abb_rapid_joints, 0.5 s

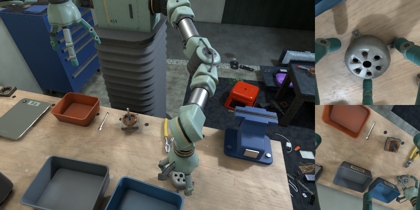R joints 105 12 -75 92 -125 136 122, 452 -7 340, 0 0 -100, 0 100 0, 142, tips 0 -82 147, 71 41 147, -71 41 147. L joints 70 35 -66 45 -142 100 -112, 636 401 21, 5 2 -100, 3 -100 -1, 90, tips 0 54 147, 46 -26 146, -46 -26 146. Torso joints 441. Camera 947 426 655, -68 -22 -70, -28 96 -3
T_ROB_R: MoveAbsJ [105.4,12.5,-75.2,91.8,-125.3,136.4,122.3], vmax, fine, tool0;
T_ROB_R: g_MoveTo 142.1;
T_ROB_R: Set_thumb [0.0,-81.8,146.7];
T_ROB_R: Set_index [70.7,40.8,146.7];
T_ROB_R: Set_middle [-70.7,40.8,146.7];
T_ROB_L: MoveAbsJ [69.7,34.9,-66.3,45.1,-142.3,100.5,-112.1], vmax, fine, tool0;
T_ROB_L: g_MoveTo 90.4;
T_ROB_L: Set_thumb [0.0,53.6,146.7];
T_ROB_L: Set_index [45.9,-26.4,146.4];
T_ROB_L: Set_middle [-46.0,-26.4,146.4];
Set_torso [440.7];

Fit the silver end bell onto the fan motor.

T_ROB_L: MoveAbsJ [69.8,35.0,-66.3,45.3,-142.3,100.5,-112.0], vmax, fine, tool0;
T_ROB_L: g_MoveTo 82.1;
T_ROB_L: Set_thumb [0.0,49.1,146.7];
T_ROB_L: Set_index [41.9,-24.4,146.4];
T_ROB_L: Set_middle [-41.5,-24.4,146.4];
